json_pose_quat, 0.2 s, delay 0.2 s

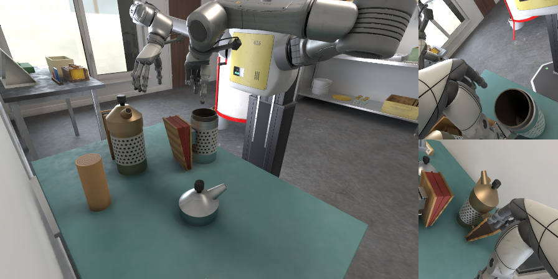R 522 -141 244, 0 0 -100, 91 42 0, 103, tips 9 -8 133, 25 111 135, 6 111 135, -11 111 131. L 474 91 254, 0 0 -100, 41 91 0, 60, tips 10 0 134, 16 -104 136, 7 -47 80, -11 -43 71. Camera 919 630 461, -60 -65 -47, -75 66 4
{"right": {"position": [0.522, -0.141, 0.244], "rotation": [0.001, 0.538, 0.843, 0.001], "gripper": 0.103, "thumb": [0.009, -0.008, 0.133], "index": [0.025, 0.111, 0.135], "middle": [0.006, 0.111, 0.135], "ring": [-0.011, 0.111, 0.131]}, "left": {"position": [0.474, 0.091, 0.254], "rotation": [0.002, -0.207, -0.978, 0.001], "gripper": 0.060, "thumb": [0.010, 0.000, 0.134], "index": [0.016, -0.104, 0.136], "middle": [0.007, -0.047, 0.080], "ring": [-0.011, -0.043, 0.071]}}

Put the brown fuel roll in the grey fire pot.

{"right": {"position": [0.523, -0.141, 0.243], "rotation": [0.000, 0.538, 0.843, 0.001], "thumb": [0.009, -0.007, 0.133], "index": [0.025, 0.111, 0.136]}, "left": {"position": [0.575, 0.091, 0.280], "rotation": [0.002, -0.098, -0.995, 0.000], "gripper": 0.049, "thumb": [0.011, -0.008, 0.134], "index": [0.016, -0.095, 0.135], "ring": [-0.011, -0.044, 0.071]}}
